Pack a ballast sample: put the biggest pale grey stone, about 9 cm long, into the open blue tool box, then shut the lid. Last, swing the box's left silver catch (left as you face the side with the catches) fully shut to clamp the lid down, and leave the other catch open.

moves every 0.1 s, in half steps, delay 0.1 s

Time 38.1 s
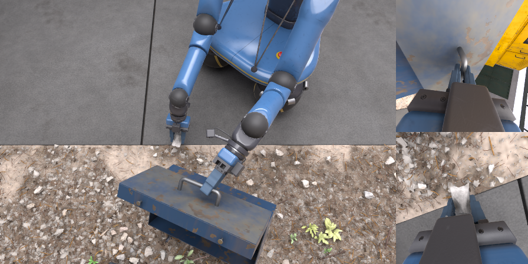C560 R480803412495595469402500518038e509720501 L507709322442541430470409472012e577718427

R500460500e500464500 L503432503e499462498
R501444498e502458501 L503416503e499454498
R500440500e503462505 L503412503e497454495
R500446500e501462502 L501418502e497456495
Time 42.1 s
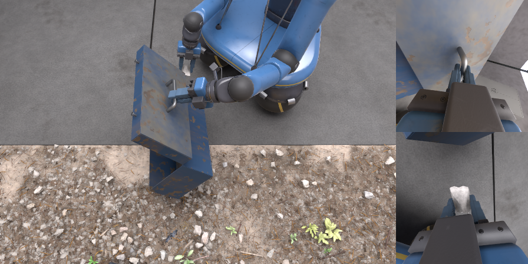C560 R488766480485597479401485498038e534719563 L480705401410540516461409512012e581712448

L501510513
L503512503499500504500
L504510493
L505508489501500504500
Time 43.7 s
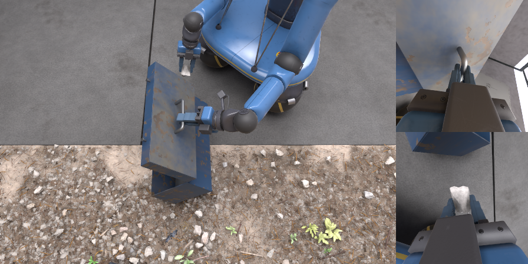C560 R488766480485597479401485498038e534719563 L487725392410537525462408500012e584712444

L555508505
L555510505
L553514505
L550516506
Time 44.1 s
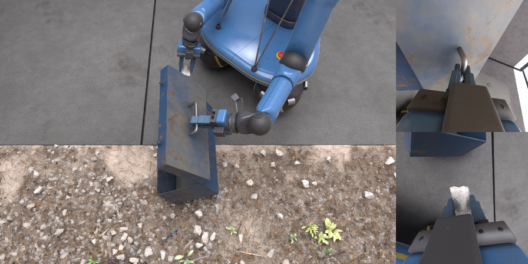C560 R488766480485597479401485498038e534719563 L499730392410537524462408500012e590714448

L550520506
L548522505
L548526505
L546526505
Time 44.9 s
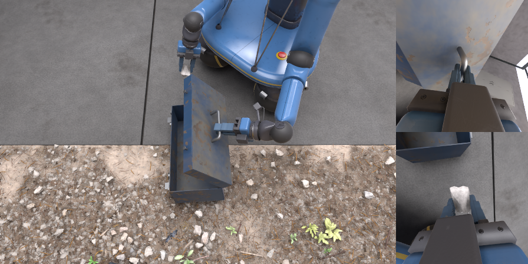C560 R488766480485597479401484498038e534719563 L519744393411537525462407502012e597717454

L552516498504498499500
L551514502505498497500
L546508505
L539500503
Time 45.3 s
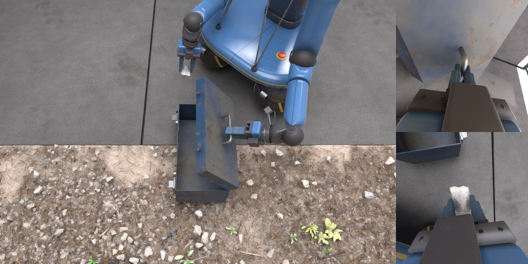C560 R488766480485597479401484498038e533719563 L530749393411538525461408502012e600718456

L530496502
L520494502507500498500
hold
L506492502
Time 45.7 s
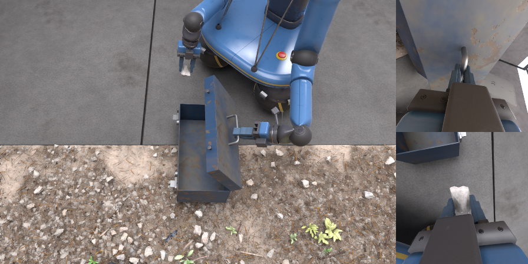C560 R488766480485597479401484498038e534719563 L536750393411539524461408502012e601718457

hold
L504492501504502501500
hold
hold
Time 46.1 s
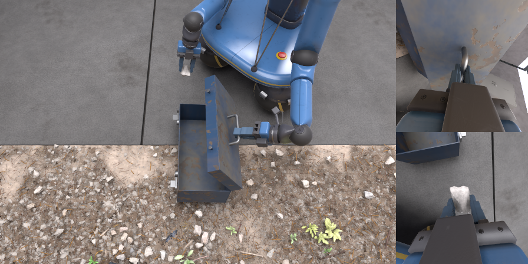C560 R488766480485597479401484498038e534719563 L536750393411539524460408502012e601718458

hold
hold
R500500500
R500502500
hold
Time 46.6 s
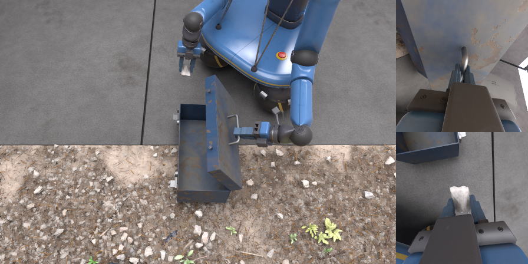C560 R488766480485597479401484498038e534719563 L536750393411539525460408502012e601718457

hold
L508494500
L517496499
L529500494504500499500
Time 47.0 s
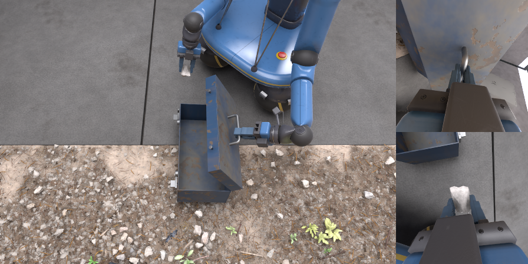C560 R488766480485597479401484498038e534719563 L537750393411539525461408502012e601718457

L540504493
L548508493
L552512492502500499500
R505498491 L554518494501500498500
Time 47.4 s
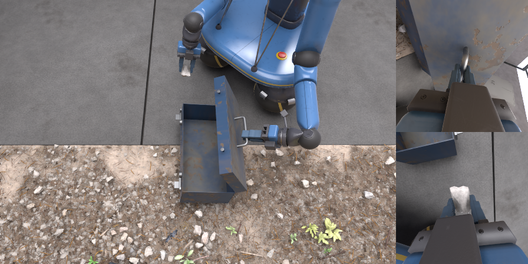C560 R488766480485597479401484498038e534719563 L546753392411538525460408499012e603718456

R510500478 L551524498
R518502459 L546534499497500495500
R523500442 L542540497
R528500429 L536542498
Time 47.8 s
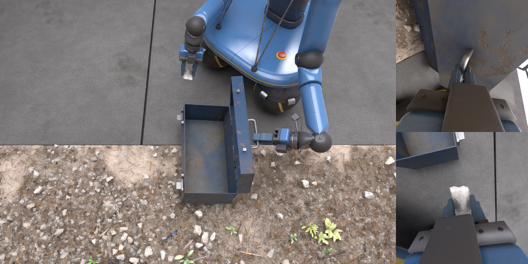C560 R491767474485597479401484498038e531719560 L556758392412539526460409499012e605717454

R533502422 L527540499499498496500
R535502421 L516530501
R535502421 L504532501501500496518
R533502420 L498524501
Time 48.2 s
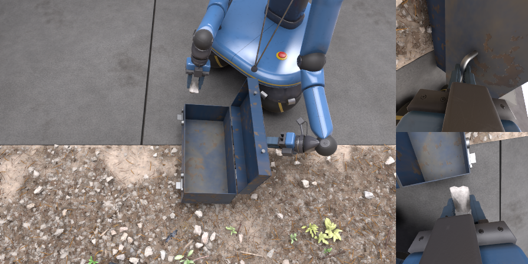C560 R498767457485597479401484498038e526720548 L562765391412540526459409500012e606717452

R533502420
R533500422
R532500424
R531500426
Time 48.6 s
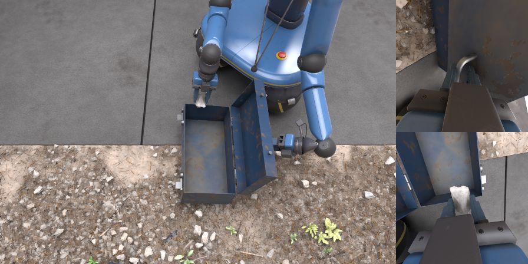C560 R505768439485597480401484498038e524718532 L562767391413541526458409500029e606716451

R529500435
R519500454
R513498470498500499500
R506498487
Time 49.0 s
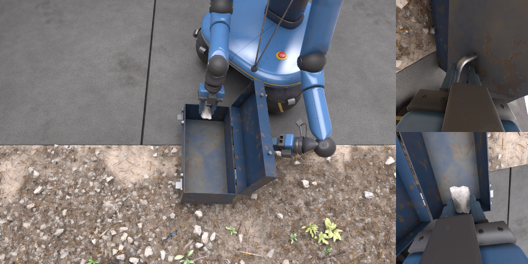C560 R511769427485597479401484498038e525714519 L562767391412541526458409499029e606717451

hold
R500498500
hold
R500500500
R502508501 L495504503500498500500
R504520499501500498500 L495506503498496499500
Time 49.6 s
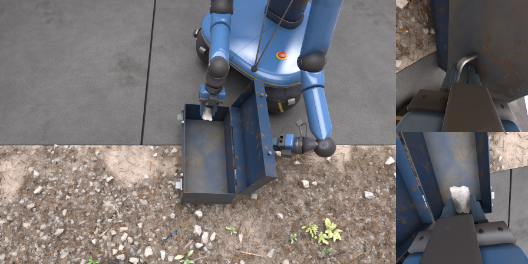C560 R511769426485597479401484498038e525714518 L562767391412541526457410499029e606717451

R504540499499500496500 L495510503498492499500
R500558500 L493514502496492501500
R496576501 L493514502496492501500
R492586500 L493514504498494499470
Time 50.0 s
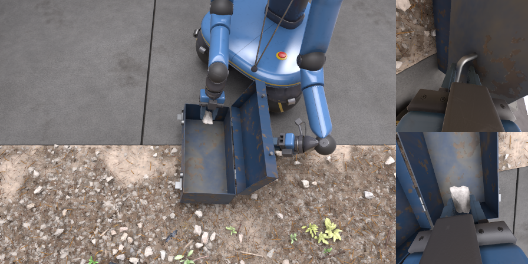C560 R512778426487597479401486498038e525714518 L562768391411541520458409499030e607717454

R490588499
R489584501 L493508504
R492570500
R494558500
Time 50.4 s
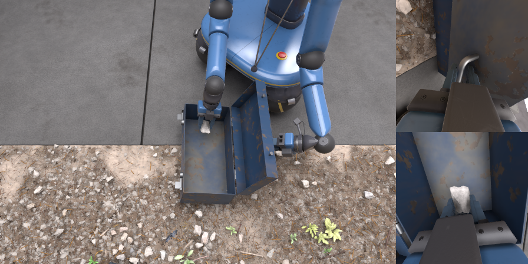C560 R510797426487597479401486498038e524711512 L562769391410541517459409499020e606718455

R494542500
R496528501
R496516499501500498500
R498508499501500498518
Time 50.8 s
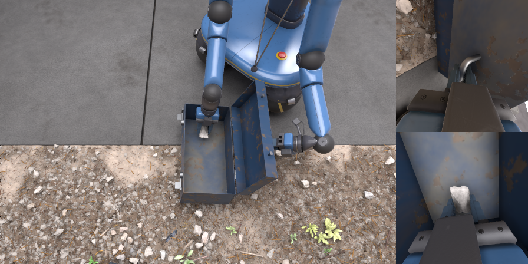C560 R509807426487597478401486498038e523708506 L562770391410541517458409499016e606718455

hold
hold
hold
hold
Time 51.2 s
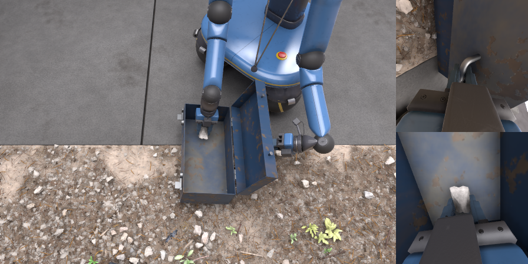C560 R508808425488597479401487498041e522707504 L562770391410541517458409499016e606718455

R500500500
hold
hold
R500498500
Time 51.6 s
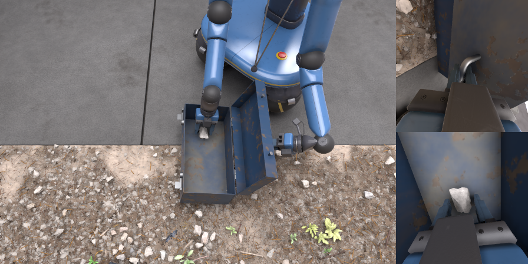C560 R508809425488597479401487498056e522707504 L562770391410541517458409499016e606718455

R502490501
R504478501
R506456500
R508438500
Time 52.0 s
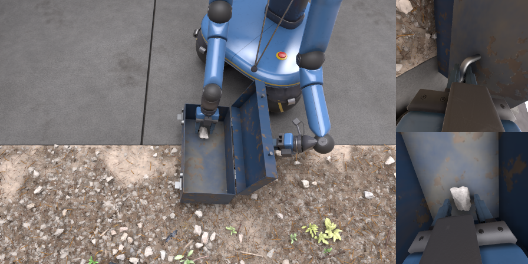C560 R509805426488597479401487498056e523708506 L562770391410541517458409499016e606718455

R508424500
R511416499
R513412499
R512412501
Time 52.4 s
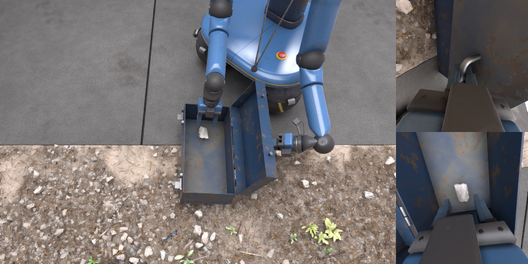C560 R511788426488597479401487498056e524713515 L562770391410541517458409499016e606718455

R510420501
R509432498
R506450500
R502468499
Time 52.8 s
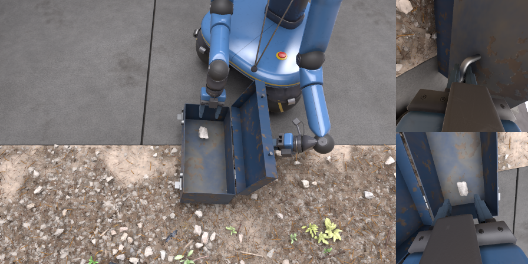C560 R513772426488597478401487498056e525714518 L562770391410541517458409499016e606718455

R502486501
hold
R500498500
hold
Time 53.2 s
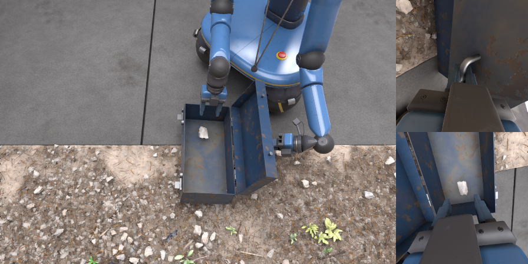C560 R514769426488597479401487498056e525714518 L562770391410541517458409499016e606718455

hold
hold
R494498507499504498497
R489496518498508493500
R478494533497514489500
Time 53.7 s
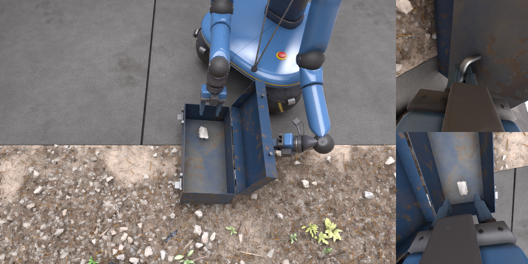C560 R513769426488597478401488499056e525714519 L562770391410541517458409499016e606718455

R468492547496520484500 L497500503501500498500
R463490556497526480487 L491494504499502496500
R460488559496528478481 L485486502500502492500
R460488561494528477500 L473474501500502485500
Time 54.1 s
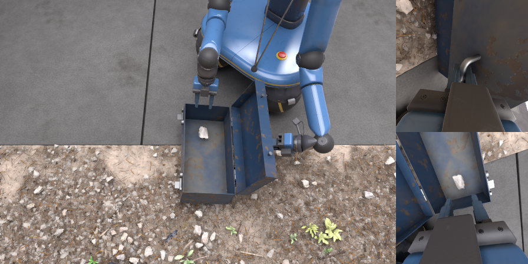C560 R507767436496597477401500514040e523717528 L561769391411542517457410499016e606718456

R460488561496528478493 L461464499501502482500
R458488561496528478500 L448460502500502477500
R459490557496528478494 L439464501501502475500
R461494551496528478500 L435472502501502475500
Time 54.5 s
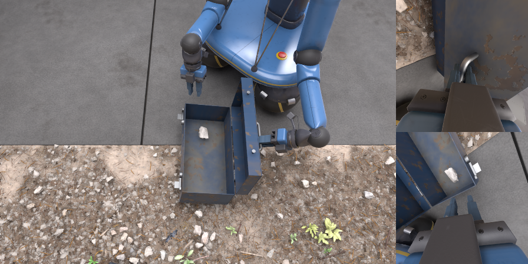C560 R499764447506596473406515532027e522719539 L556763390417552518447415499015e604718459

R464500540496528478496 L431480503501500473500
R469510520496528476500 L429492503503500474500
R474522503496528476497 L426502504503500474500
R476528489496530478500 L429510503501500473500
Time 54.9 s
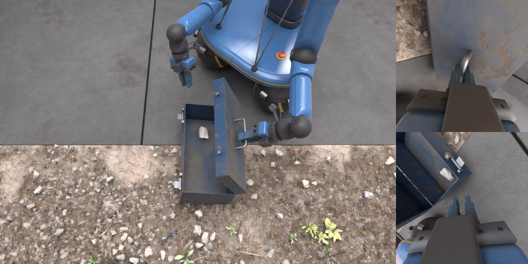C560 R490764458518593467422534552017e523719544 L540755390430569518430429500012e600718457

R480532484496528478496 L431518503503500474500
R481532480496528478500 L435526502503500474500
R479532479496528478500 L441530502501500475500
R479532479495528480500 L452530501500498479500
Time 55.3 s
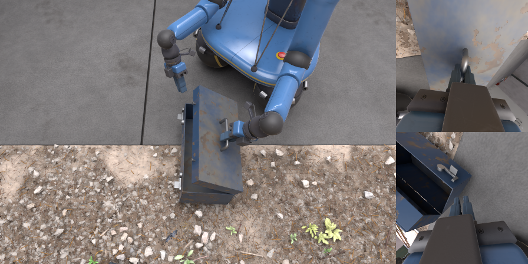C560 R485771455526587459442548566009e520719541 L525757390445581519417444500012e592716451

R481532480495528480500 L465528500501498484500
R479532479494530477500 L473522501502500486500
R478532481494530477491 L481518501501500490500
R478530483495526480500 L487512501500500494500
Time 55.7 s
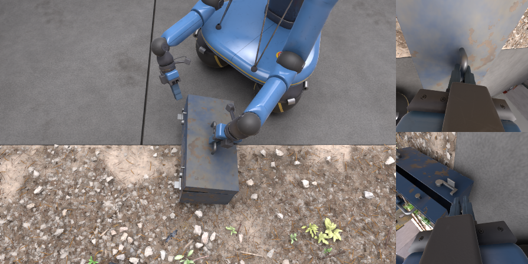C560 R481779450530581450467558574009e516718538 L516763390457588519410456500012e585713446

R482526484497522482500 L494506500499500496500
R485518487498518487500
R491512493498512493500
R497504497
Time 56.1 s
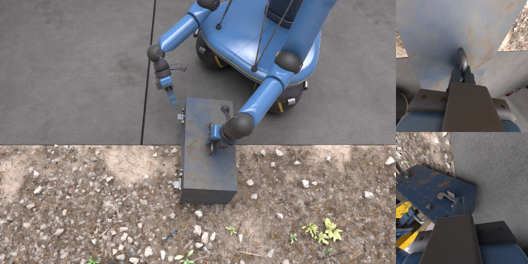C560 R476784447532575442488563576000e512717535 L514764390460590519409459500012e583712445

L500500500
R500500500500500500500
R500500500
hold
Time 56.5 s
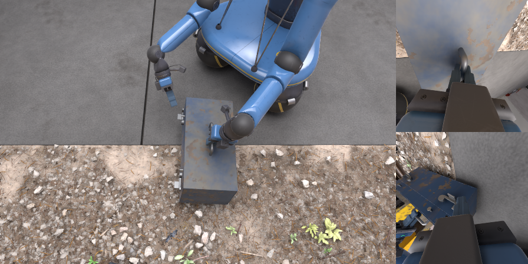C560 R476785446531575441491564576000e512717535 L514764390460590519409459500012e583712445

hold
R504504495 L500502500
R505508489 L500506500
R509516482 L500510500
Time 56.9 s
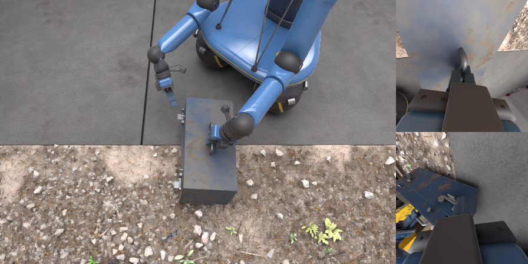C560 R476785446531575441491564576000e511717535 L514764390460590519409459500012e583712445

R513524477 L498514499
R516526471501502498500 L498516501
R515524469502502499500 L498518501
R513514477506504502500
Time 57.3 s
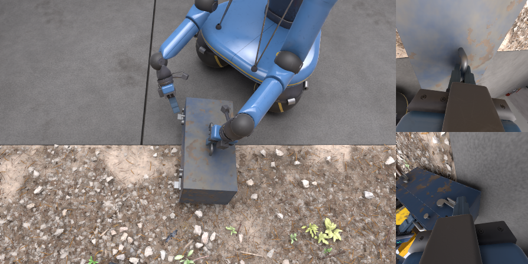C560 R479790440531574441492564576000e509716531 L514764390460589519409459500012e583712444

R508500486507506504500
R507488496513506506500 L499518502
R504478499517508507500 L499518502501498498500
R504472499518508509500
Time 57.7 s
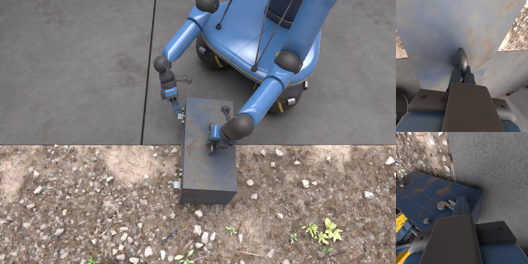C560 R481790438526580446493557582000e511716529 L514764390459589519409459500012e583712444

R505470495518508509500
R505472491518508509500 L499518504
R505474489518508509500
R504474485518508509500
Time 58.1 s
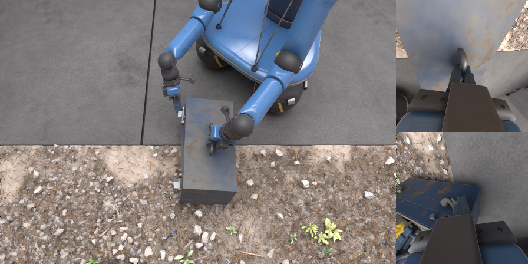C560 R481784438516589458494544590000e513716530 L514764390460589519409459500012e583712444

R505476483518508509500
R505480481520508512500
R505482481520506512500
R504482480518506509500
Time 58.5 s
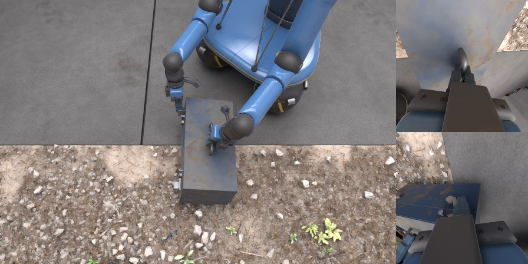C560 R483779435506595471496530595000e514715525 L514764390459589519409459500012e583712444

R504486480518506509500 L501518502
R503492482515504506500
R505496483507502504500
R505498481504500501500
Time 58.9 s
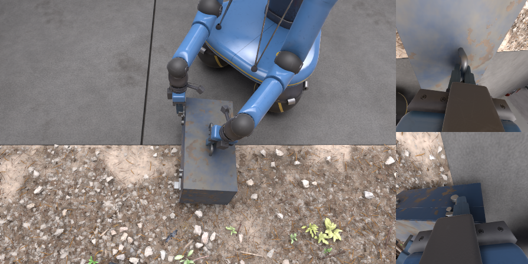C560 R483776432500598482498518598000e513712516 L514764390459589518409459500012e583712444

R509500476 L499518504
R510502474
R512502472
R511504476 L497518510
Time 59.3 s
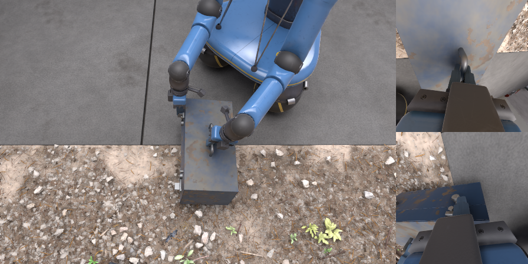C560 R483776429498599485499515599000e512710512 L514764389459590518409459499012e583712444

R511504476
R513504477 L497518510
hold
hold
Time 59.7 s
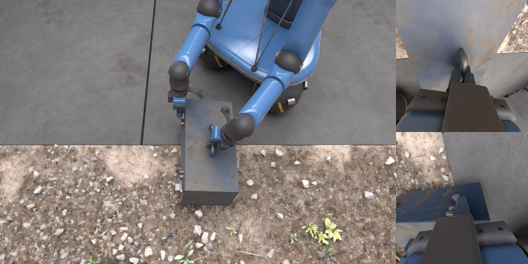C560 R484776428498599486499514599000e512709511 L514764388459590517409459498012e583712444

R511504482 L494518515
R511504484
R510502486
R507502491
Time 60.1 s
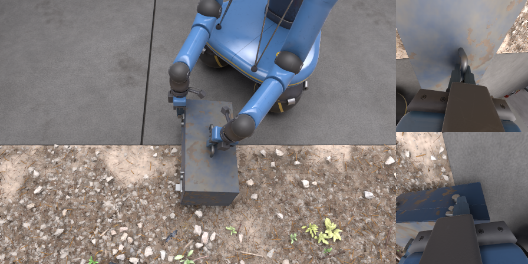C560 R484776428498599486499514599000e512709511 L514764388459590517409459498012e583712444

R502502501 L496516515
R497498510493498496510 L496512513
R490490522494498498507 L499510512
R481478532498500499514 L497506512
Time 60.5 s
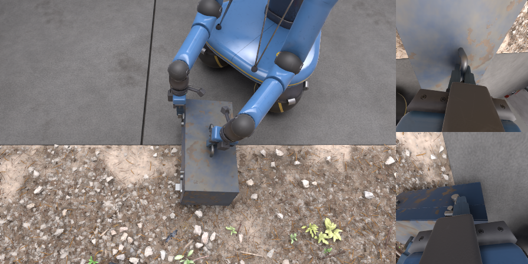C560 R483775430499599483498517599000e513711513 L514764389460590517409459498012e583712444

R476462535 L499504512
R476446533501500498524 L499502512502504501528
R475434530 L501502511
R476430526500500500509 L504502507
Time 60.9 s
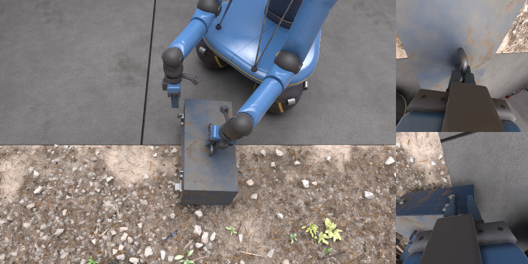C560 R478765437500598483498517598027e512713519 L513764389460590517409460499012e583712445

R476434524
R481442522500500500504
R485458517 L504494507
R491476510 L509484505
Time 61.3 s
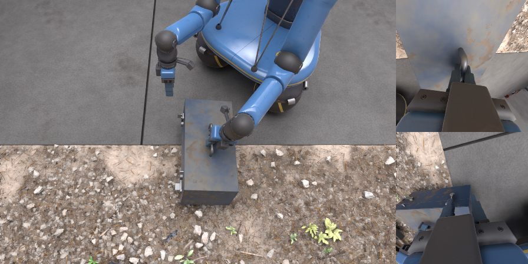C560 R473752442500598482498518598040e511713521 L514764389460590517409459499012e583712445

R495488505 L517462499
L524444490
L529438487
L531432486
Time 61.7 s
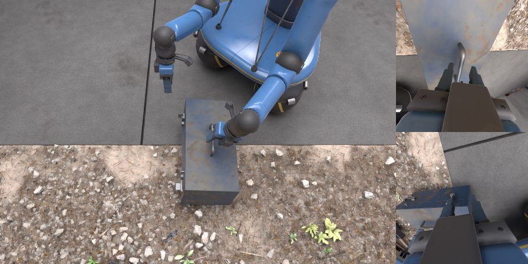C560 R472749443500598482498518598040e510713521 L518755388460590518409459499040e584712445

R502500501 L529434487
L526444489
L519462491
R500500500 L510476494
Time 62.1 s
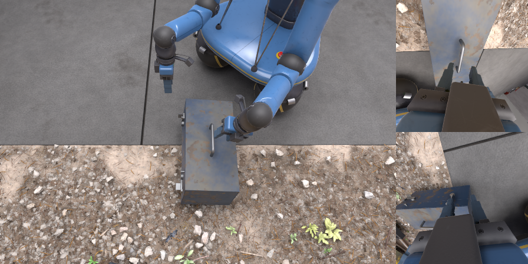C560 R472749443500598482498518598040e510713521 L523743386460590518409459500040e585711442

L502488499
hold
hold
hold
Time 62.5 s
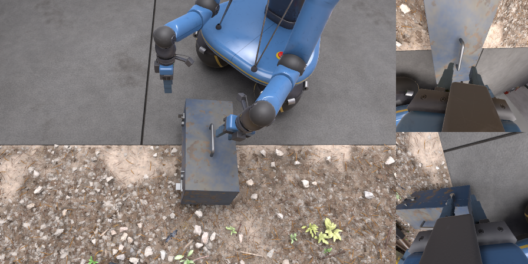C560 R472749443500598482498518598040e510713521 L525740385460590519409459500040e585711441

hold
hold
hold
hold
